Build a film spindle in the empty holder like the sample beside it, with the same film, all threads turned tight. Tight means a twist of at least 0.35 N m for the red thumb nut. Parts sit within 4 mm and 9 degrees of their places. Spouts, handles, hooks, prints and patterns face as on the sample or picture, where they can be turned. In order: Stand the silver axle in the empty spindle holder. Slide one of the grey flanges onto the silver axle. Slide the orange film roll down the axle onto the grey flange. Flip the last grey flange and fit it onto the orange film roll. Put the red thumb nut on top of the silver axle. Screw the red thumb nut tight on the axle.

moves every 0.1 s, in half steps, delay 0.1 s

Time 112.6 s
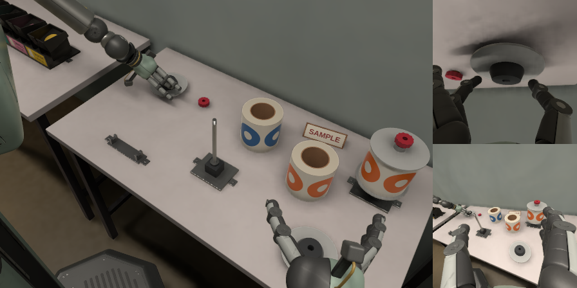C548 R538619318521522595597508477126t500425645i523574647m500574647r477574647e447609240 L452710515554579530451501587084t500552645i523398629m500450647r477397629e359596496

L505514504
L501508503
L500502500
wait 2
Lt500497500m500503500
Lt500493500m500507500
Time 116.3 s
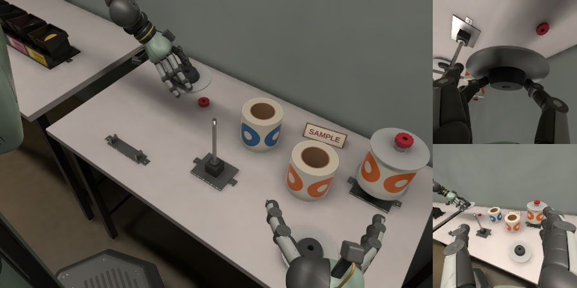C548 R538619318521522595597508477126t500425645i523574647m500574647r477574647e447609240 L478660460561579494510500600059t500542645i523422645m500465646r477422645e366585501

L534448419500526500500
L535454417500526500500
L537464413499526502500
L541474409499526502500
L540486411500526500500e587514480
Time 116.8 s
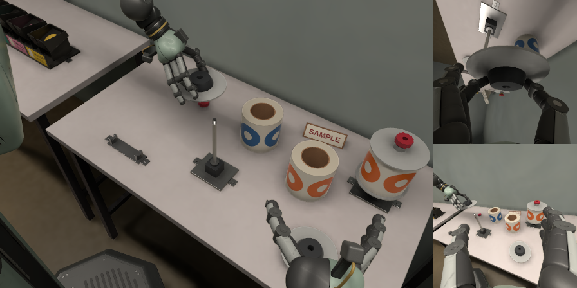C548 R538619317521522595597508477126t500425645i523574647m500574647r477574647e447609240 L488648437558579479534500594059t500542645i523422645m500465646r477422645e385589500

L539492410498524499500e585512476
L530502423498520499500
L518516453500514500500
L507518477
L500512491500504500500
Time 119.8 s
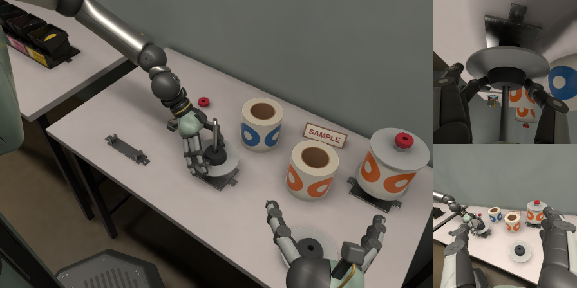C548 R538619317521522595597508477126t500425645i523574647m500574647r477574647e447609240 L497698417552579467552501586059t500542645i523422645m500465646r477422645e400614483

L498510504
hold
L498508504
hold
hold
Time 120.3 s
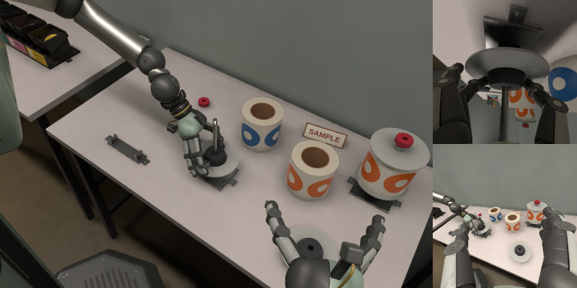C548 R538619317521522595597508477126t500425645i523574647m500574647r477574647e447609240 L497699417553578468551500586060t500542645i523422645m500465646r477422645e400615483

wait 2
Rt500495498i500505498m500505498r500505498
Rt500486491i500515492m500515492r500515492
Rt500478484i500523486m500523486r500523486
Rt500477482i500523484m500523484r500523484
Ri500516488m500516488r500516488
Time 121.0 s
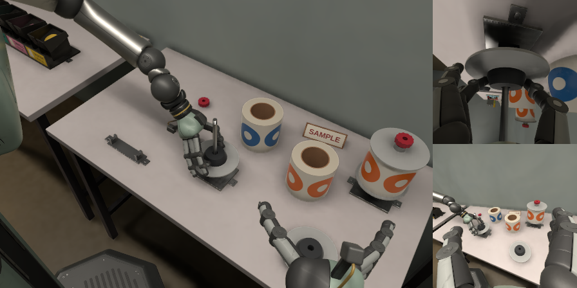C548 R538619317521522595597508477126t500411636i523590638m500590638r477590638e448609240 L497699417553578468551500586060t500542645i523422645m500464646r477422645e400615483

Rt500490491
hold
hold
R499512517493500483500t500502501i500498501m500498501r500498501 L499504502500500500500t500488499m500519497
R502528534486498464500t500506506i500494504m500494504r500494504 L500500500t500496500m500507500
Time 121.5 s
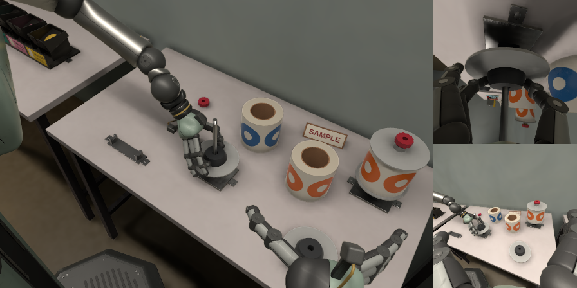C548 R538619318522522595597506477126t500398625i523601629m500601629r477601629e448609240 L497699417553578468551500586060t500542645i523422645m500464646r477422645e400615483

R503542550478498449500t500509509i500490506m500490506r500490506 Lt500501500m500499500
R502552561472498438500t500511509i500489507m500489507r500489507 L500500500499500497500
R501558567468496432500t500512510i500488508m500488508r500488508 Lt500501500
R501558567466496428500t500507505i500491506m500491506r500491506 L495496502500500500500t500502500m500501500
R501558567463494429500t500506504 L483482507t500504501m500498500
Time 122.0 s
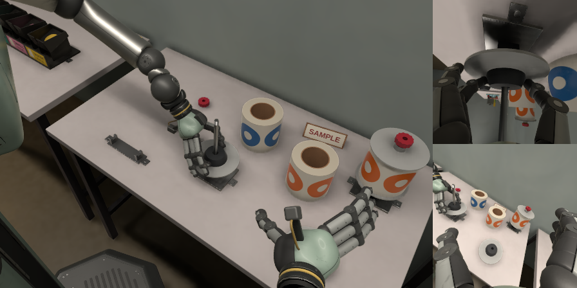C548 R540633333532530590585449486126t500410636i523587639m500587639r477587639e445613242 L497699417554577467551500586064t500543645i523422645m500462646r477422645e399615483

R501560567459492432500t500505503i500499501m500499501r500499501 L473462514t500505501m500496500
R503560568458492434500t500509505i500497501m500497501r500497501 L461446521t500507500i500491495m500494500r500491495
R500560569458492436500t500502502i500499501m500499501r500499501 L454436527t500508500i500486492m500492500r500486492
R500562569455490436500t500504502i500497502m500497502r500497502 L449440538t500508499i500486492m500491500r500484491
R503562568452488437500t500499499i500501500m500501500r500501500 L449450551i500488492r500485490
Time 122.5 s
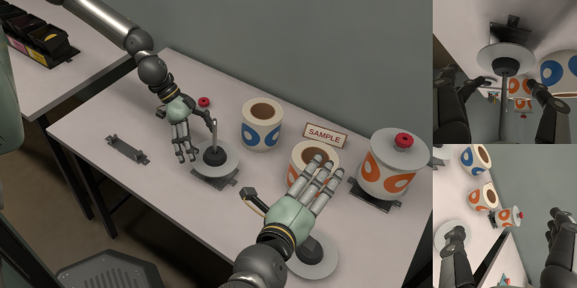C548 R541650351547537580538410520126t500417640i523583641m500583641r477583641e447619247 L488687422554578468551500586078t500551646i523413640m500455646r477413640e392609490

R505562569450488438500i500501500m500501500r500501500 L449470571i500490493r500488491
R503560568448488442500t500498499i500501500m500501500r500501500 L451490585t500501500i500492494
R502562570445486443500 L448498595t500499500i500494496e438450524
R503560568444484445500i500499500m500499500r500499500 L451498594t500497500i500496497r500498498
R504560566443484448500 L452498592t500497500
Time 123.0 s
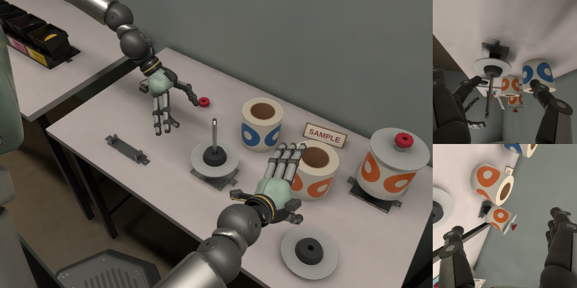C548 R543667370559543568482425563126t500416640i523583642m500583642r477583642e451630260 L475682444554578467551500586087t500555645i523399630m500450646r477399630e374596498

R504560566440484449500 L452500588t500497500i500499499r500499499
R502560565439482451500 L462500571i500498498
R503558563442482455500 L474498550
R503546550453486464500 L484498528
R502532534466492475500 L492500512503500499500
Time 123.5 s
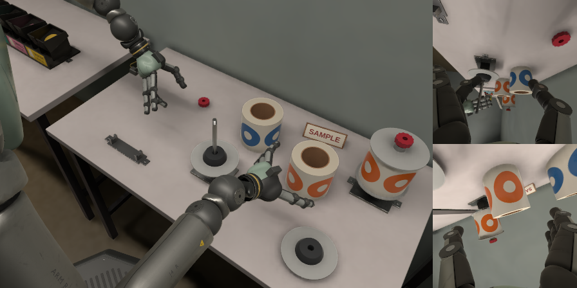C548 R545684389570547554447483583126t500416640i523582642m500582642r477582642e457639280 L465682464554578467551501586085t500552645i523399631m500450646r477398629e362587500

R500518518478494485500
R499508506490496493500 L497498496
hold
L499498497
R501498498
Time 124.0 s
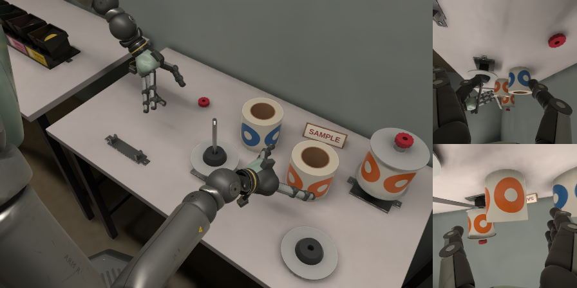C548 R545687393572547550443500582126t500416640i523582642m500582642r477582642e459641287 L465682465554578468551500586084t500552645i523399631m500450646r477398629e361586500

hold
hold
hold
R498498495 L500498496
hold
R498498495
